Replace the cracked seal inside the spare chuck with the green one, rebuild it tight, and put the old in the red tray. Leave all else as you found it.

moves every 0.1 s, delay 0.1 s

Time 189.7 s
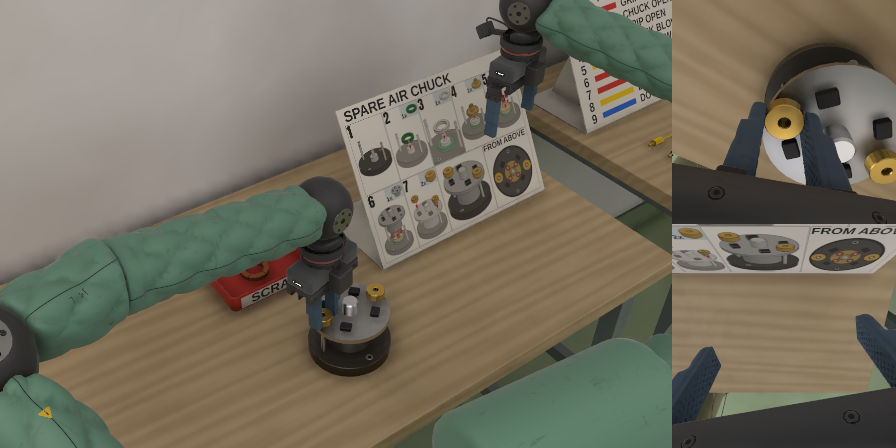C539 R572691552500600500567500574110e673668484 L489726465500600500579500561029e406649372

L500499500500557500500e488532512
L500499500500558499500
L500499500500558499500e491530511
L500499500501557499500
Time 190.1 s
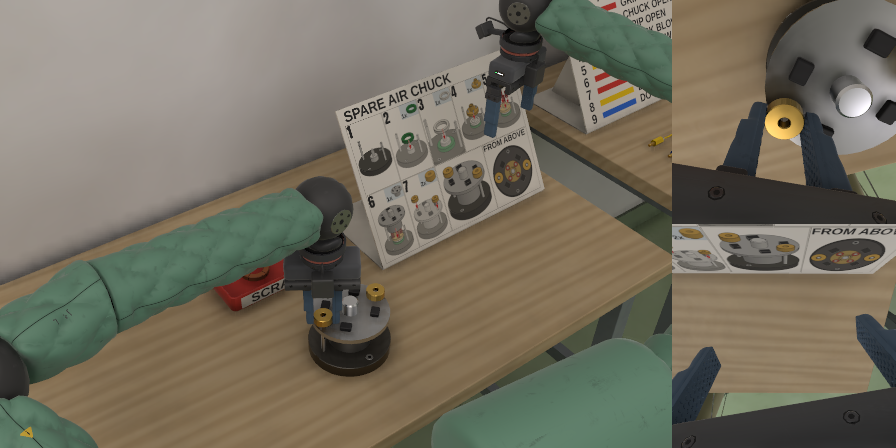C539 R572691552500600500567500574110e673669484 L489726465499600499600500491029e402658375

L501499500501558499500e493530511
L501499500500557499500
L501499500500557499500e495528511
L501499500500556499500
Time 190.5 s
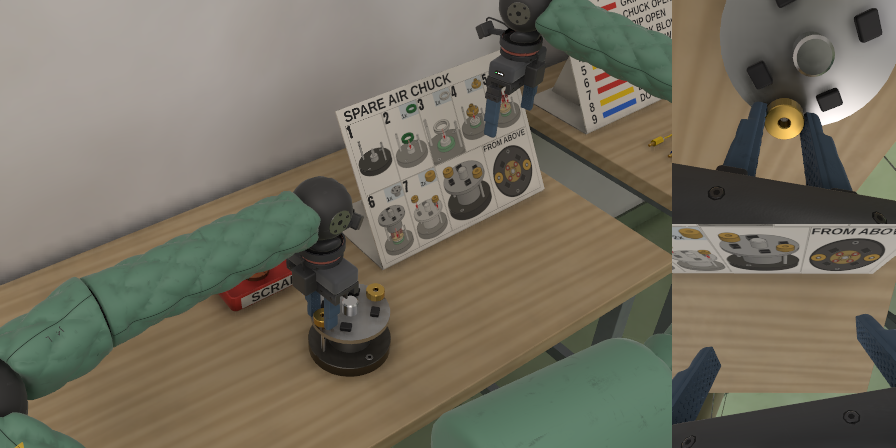C539 R572691552500600500567500574110e674669484 L489726466499600500558500418029e399669377

L501499499500557499500e497525509
L502499499500557499500
L502499499500558499500
L502499499500557499500e499523509
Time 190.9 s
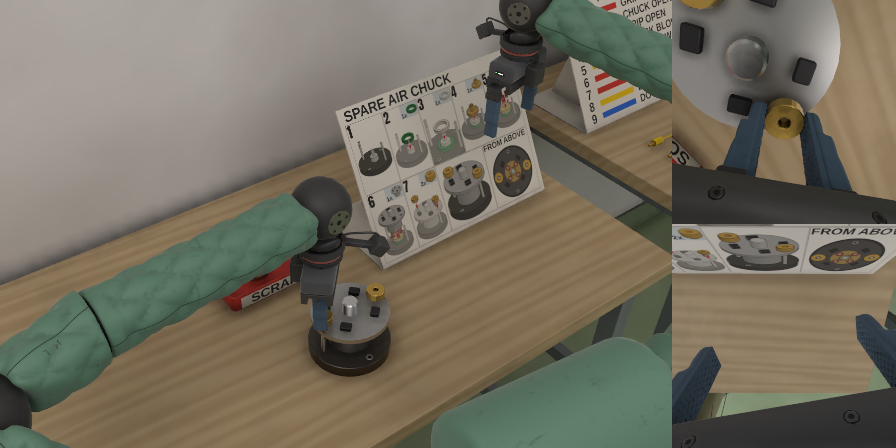C539 R572691552500600500567500574110e674669484 L489726466499600500468500405029e397681381

L502499498500558499500
L501499498500556500500
L501499498500554499500e500520507
L501499498500554499500
